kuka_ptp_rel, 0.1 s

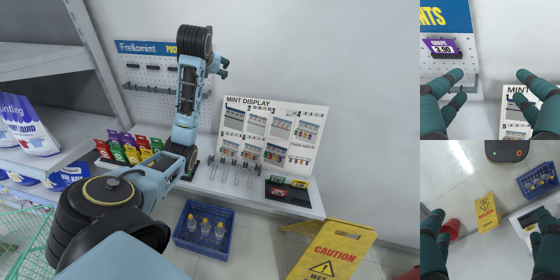R joints -13 147 46 101 -33 94 134, 375 -170 389, 0 0 -100, 0 100 0, 112, tips 19 -66 131, 19 66 131, -19 66 131, -19 -66 131. L joints 53 26 12 108 1 -107 96, 552 485 383, 73 43 -52, 51 -86 0, 67, tips 18 41 131, 19 -42 131, -19 -40 131, -19 41 131. Torso joints 650. Base. Head 45 40. Camera 114 61 560, 54 54 -64, 71 -71 0

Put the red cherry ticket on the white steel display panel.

L: PTP_REL {A1 -2.48, A2 -2.02, A3 -2.44, A4 2.92, A5 -2.54, A6 0.47, A7 2.31}
L: GRIP(66.6)
